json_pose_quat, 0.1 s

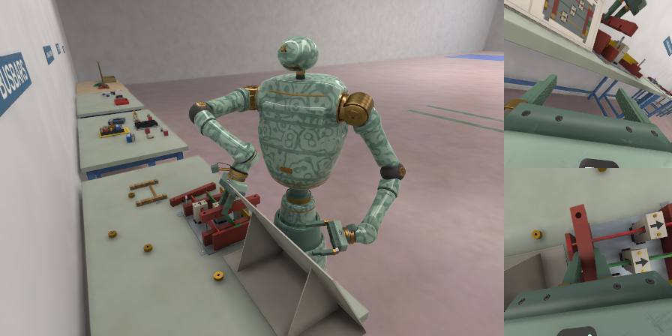R 523 -58 979, 42 -21 -88, -43 -90 0, 23. L 327 206 826, 58 -81 -7, -76 -57 33, 110. Base. Camera 1147 492 1532, -75 -51 -43, -55 83 -2
{"right": {"position": [0.523, -0.058, 0.979], "rotation": [0.055, 0.946, -0.215, 0.237], "gripper": 0.023}, "left": {"position": [0.327, 0.206, 0.826], "rotation": [0.408, 0.697, -0.222, 0.546], "gripper": 0.110}, "base": [0.000, 0.000, 0.000]}

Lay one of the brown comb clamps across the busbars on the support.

{"right": {"position": [0.523, -0.059, 0.976], "rotation": [0.053, 0.945, -0.220, 0.234], "gripper": 0.013}, "left": {"position": [0.327, 0.206, 0.825]}}
